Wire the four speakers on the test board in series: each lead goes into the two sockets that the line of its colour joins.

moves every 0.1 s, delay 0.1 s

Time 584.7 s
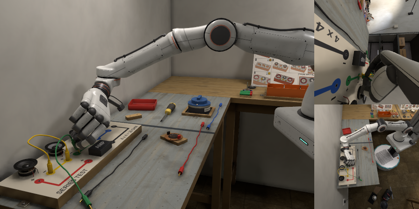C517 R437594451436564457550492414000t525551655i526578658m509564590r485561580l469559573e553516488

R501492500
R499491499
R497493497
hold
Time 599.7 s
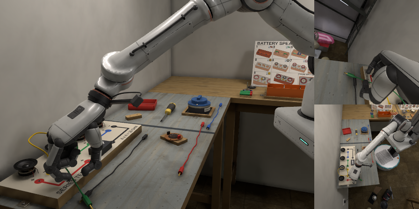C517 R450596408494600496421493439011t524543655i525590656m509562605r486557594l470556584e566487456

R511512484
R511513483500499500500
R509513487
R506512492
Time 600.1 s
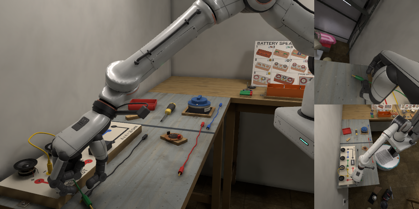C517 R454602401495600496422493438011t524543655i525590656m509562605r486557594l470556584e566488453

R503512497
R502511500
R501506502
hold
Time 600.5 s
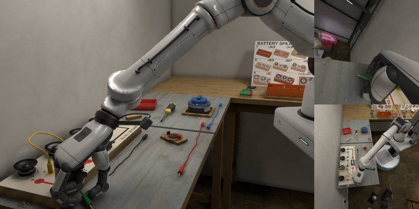C517 R455607400495600496422493438011t524543655i525590656m509562605r486557594l470556584e565490452

hold
hold
Rt501503500i500498500
Rt500505500i500495500
hold
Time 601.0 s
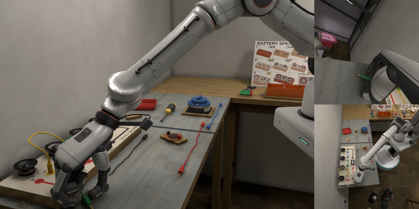C517 R455607400495600496422493438009t524545655i525589656m509562605r486557594l470556584e565490452

Rt500503500i500495500
Rt500502500i500495500
Rt500502500i500495500
Rt500503500i501495500
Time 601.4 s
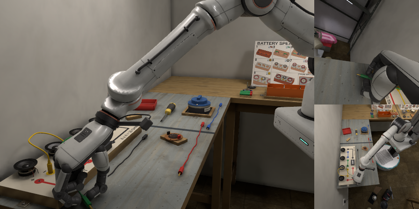C517 R455607400495600496422493438002t524549655i525583657m509562605r486557594l470556584e565490452

Rt500503500i501495500
Rt500499500i500499500
Rt500501498i500498498m500500499r500500499l500500499
R501498500t501503498i501497498m500499495r500500496l500500496
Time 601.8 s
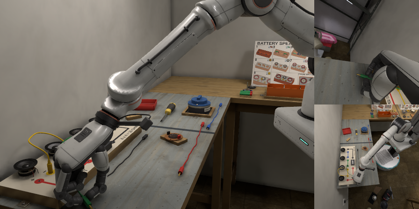C517 R455607400495600496422493438000t524549655i526581657m509562605r486557594l470556584e565490452

R501495500l501500496
R501491501t500504499i500497499m500500495r500500496l501501496
R501489501t500504499m500500495r500500496l501501496
R500490501i500496499r500500496
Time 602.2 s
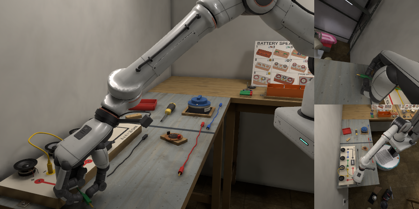C517 R455605400494600495422493438000t524551654i526580657m509561600r486557589l470556580e566489452

R500490501m500500496r500501496l500501497
R501490501i501496498m500500496r500501496l500501497
R501493501
Rm500501497r499501497l500501498
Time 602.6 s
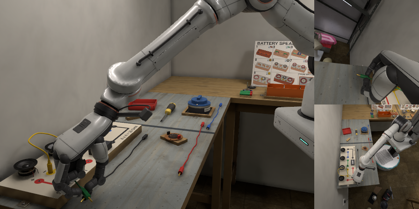C517 R455601400494600495422493438000t524551654i526580657m509561594r486558584l470558576e567488452

hold
Rm500502498r499502499
R501498501t501505498m500501500r500502499
R501495504501498501500t501508497i501493497m500501500
R500491507501496503500t501509496i501492496m500501499r500501499l500500499
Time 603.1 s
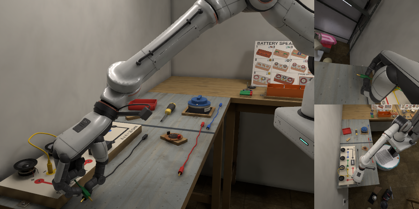C517 R455601400494600496422493438000t524551654i526580657m509563592r486560582l469558574e567487452

R500485511501495505500i501491495m500501498r500501498l500501499
R500481514501493506500
R499478517502492508500i502491496l500501499
R498478519503492509500m500500499
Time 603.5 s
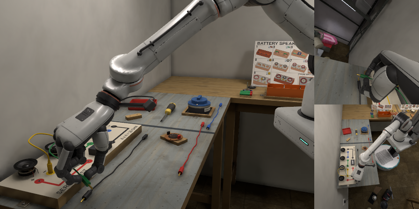C517 R454595405486599497429488430000t524552654i526579656m509564590r486561580l469559573e569484455

R499479521503492509500
R499482522503492508500
R498484524504493509500
R498486524504493509500
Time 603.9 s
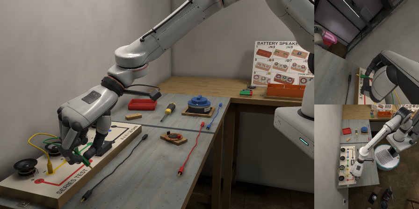C517 R452586414473596500440483422000t524552654i527579657m509564589r486561580l468560573e573478460

R498489525505494509500
R498491526505494509500
R498491527505495510500
R497491527506495510500
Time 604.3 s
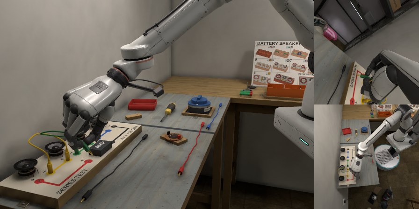C517 R450581425459591503450480416000t524551654i527579657m509564589r486561580l468560573e576474464

R497493527507496509500
R497494527507496509500
R497495528507497510500
R497496529507497510500
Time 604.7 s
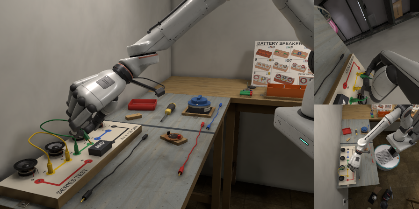C517 R447578437445583508459482411000t524552654i527579657m509564589r486561580l468560573e578471468

R496496530508497510500
R496498530508498509500
R496501532509499509500
R496505533509499509500t502509496r499501499
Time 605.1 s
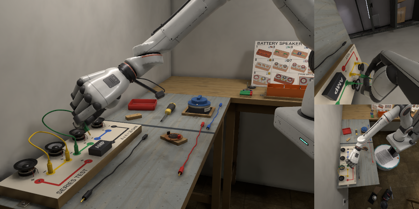C517 R444576451433573515464487408000t524552654i527579657m509564589r486561580l468560573e579470473

R496509531507499507500
R495514530505500505500
R496517526503500503500
R497519523
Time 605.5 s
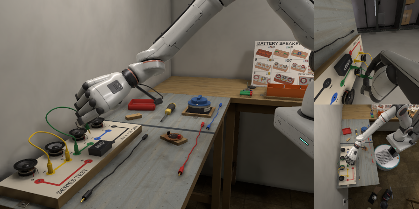C517 R441581465426564521466492406000t525552654i527579657m509564589r485561579l468560572e577473477

R497517518
R498514514
R500507507
hold
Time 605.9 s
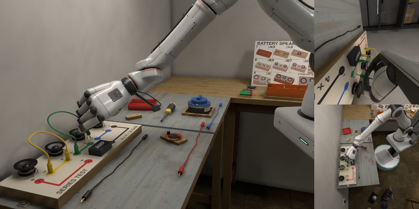C517 R439589472426564521467492406000t525552654i527579657m509564589r485561579l468560572e572478481

hold
hold
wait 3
R501499499
hold
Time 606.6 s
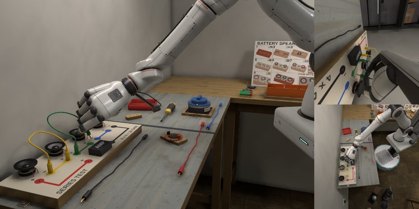C517 R439589472426564521466492406000t525552654i527579657m509564589r485561579l468560572e572478481

hold
hold
R499502500
R498506500
R497508500
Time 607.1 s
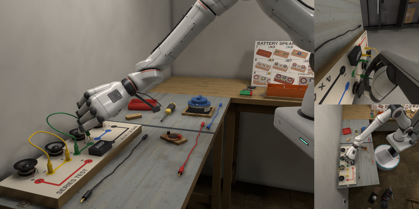C517 R439590472426564521466492406000t525552654i527579657m509564589r485561579l468560572e572479481

R498506500
R499505500
R500503500
hold
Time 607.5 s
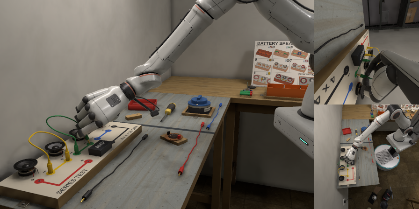C517 R438593472426564521466492406000t525552654i527579657m509564589r485561579l468560572e570481481

R501500500
hold
R502500501
R504500501
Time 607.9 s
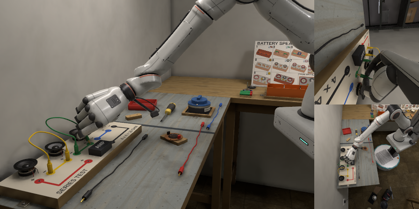C517 R438593472426564521466492406000t525552654i527579657m509564589r485561579l468560572e569481481

R506500500
R507500499
R507500498
R507501498
